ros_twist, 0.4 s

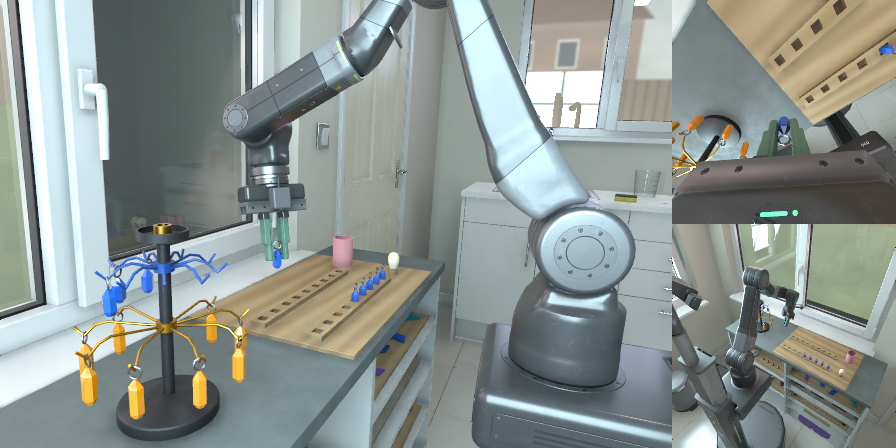R 531 -1 165, -17 13 -98, -62 -79 0, 16. Base. Camera 153 710 381, 34 -92 -19, -93 -36 3

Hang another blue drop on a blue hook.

twist: {linear: {x: 0.086, y: 0.190, z: 0.073}, angular: {x: 0.03, y: 0.02, z: -0.68}}
gripper: {position: 0.000}
cmd_vel: {linear: {x: 0.000, y: 0.000}, angular: {z: 0.000}}
